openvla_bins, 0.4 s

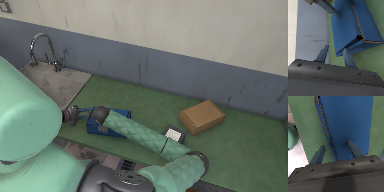R -209 174 1274, 0 40 92, 11 -91 39, 70. L -329 101 1304, 76 -8 64, -35 78 52, 46. Base. Camera 1111, 4 -72 -70

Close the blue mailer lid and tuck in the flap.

128 135 133 128 128 128 162 128 128 128 128 128 128 111 128 128 128
